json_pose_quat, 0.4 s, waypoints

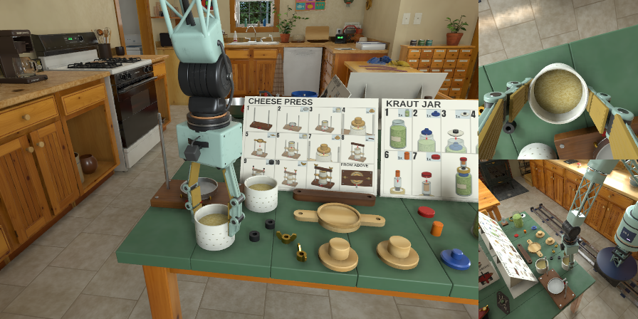R 740 -116 57, 0 0 -100, 38 93 0, 95. Base. Camera 132 -280 491, 90 15 -40, 16 -99 -2
{"arm": {"position": [0.740, -0.116, 0.057], "rotation": [0.000, 0.193, 0.981, 0.001], "gripper": 0.095}, "base": [0.000, 0.000, 0.000]}

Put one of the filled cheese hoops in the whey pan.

{"arm": {"position": [0.744, -0.114, 0.077], "rotation": [0.000, 0.193, 0.981, 0.000], "gripper": 0.085}}
